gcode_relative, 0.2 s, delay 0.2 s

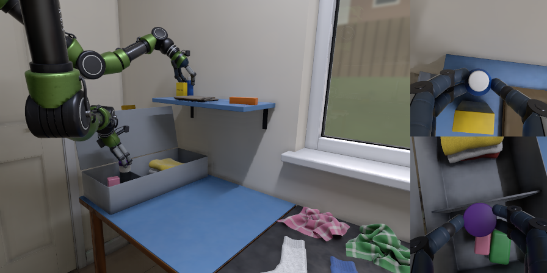R 446 136 138, 44 -6 -90, -13 -99 0, 37, tips 0 -27 145, 12 27 146, -12 28 146. L 800 115 450, 53 0 -85, 0 -100 0, 29, tips 0 24 145, 12 -21 146, -12 -23 147. Base. Camera -89 -759 467, 74 64 -22, 66 -76 1

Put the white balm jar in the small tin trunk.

T1 G91 G1 X-0.2 Y-0.3 Z-23.2 A0.0 B0.0 C0.0 S22.6
T2 G91 G1 X0.0 Y0.0 Z0.0 A0.0 B0.0 C0.0 S13.9
